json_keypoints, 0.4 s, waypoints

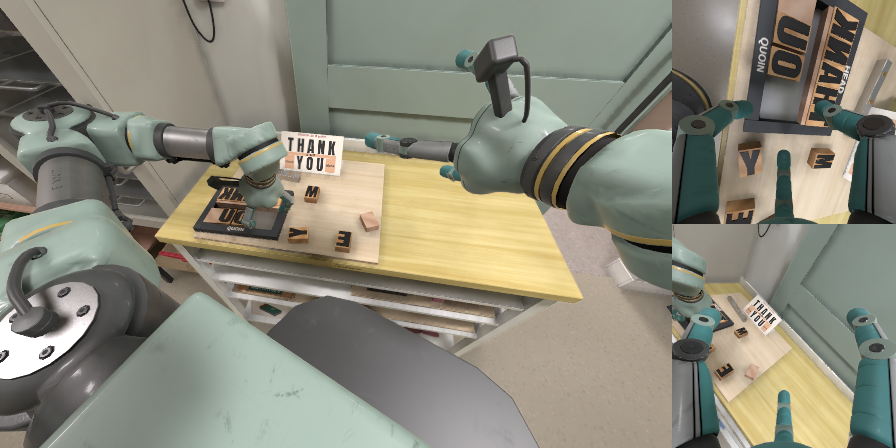R 413 81 379, 60 74 -29, 78 -63 0, 142, tips 0 -82 147, 71 41 147, -71 41 147. L 367 410 97, 15 36 -92, 37 84 39, 77, tips 0 46 146, 40 -24 147, -40 -23 146. Base. Camera 91 40 547, 55 32 -77, 50 -87 0
{"right": {"points": [340.9, -7.8, 414.4, 350.4, 132.4, 379.2, 476.2, 30.1, 379.2], "thumb": [0.0, -81.8, 146.7], "index": [70.7, 40.8, 146.7], "middle": [-70.7, 40.8, 146.7]}, "left": {"points": [349.4, 367.1, 207.6, 385.1, 451.3, 116.0, 349.1, 369.6, 78.2], "thumb": [0.0, 46.3, 146.4], "index": [40.3, -23.6, 146.6], "middle": [-40.2, -23.4, 146.2]}, "base": [0.0, 0.0, 0.000]}

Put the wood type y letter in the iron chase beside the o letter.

{"right": {"points": [341.1, -7.7, 414.3, 350.6, 132.4, 379.0, 476.4, 30.1, 379.0]}, "left": {"points": [348.4, 328.9, 207.4, 409.9, 395.5, 115.0, 348.1, 330.1, 78.0], "thumb": [0.0, 46.6, 146.4], "index": [40.7, -23.7, 146.7], "middle": [-40.5, -23.5, 146.2]}}
